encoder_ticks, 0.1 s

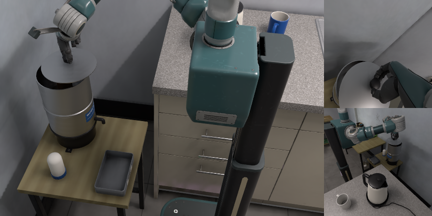R joints 111 37 -111 110 74 -100 127, 531 -151 404, -1 1 -100, 53 -85 -1, 26, tips 15 25 124, 24 66 125, 6 65 125, -10 40 60, -21 39 54. Torso joints 769. Base. Camera 84 771 1189, 9 -68 -72, -99 -15 2
3313,2466,790,3297,2895,909,3496,26,15,25,124,24,66,125,6,65,125,-10,40,60,-21,39,54,769,0,0,2048

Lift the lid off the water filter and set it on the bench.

3360,2487,767,3403,2958,878,3553,11,17,46,118,22,55,122,6,56,122,-10,41,57,-21,40,52,770,0,0,2048
